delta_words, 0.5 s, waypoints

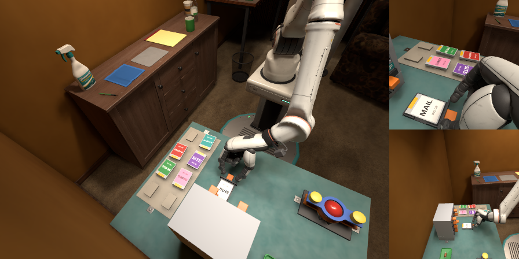R 94 678 317, -24 88 -40, -86 0 52, 22, tips 22 36 176, 22 97 178, 9 62 105, -14 58 93, -30 56 84. Base. Camera 719, -5 78 62, 100 7 0

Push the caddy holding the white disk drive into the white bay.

R right 7 down 1 away 11 tipnear 2 tipleft 1 close 6t500501500i499499500m500500500r500500501l500500500 B500500500
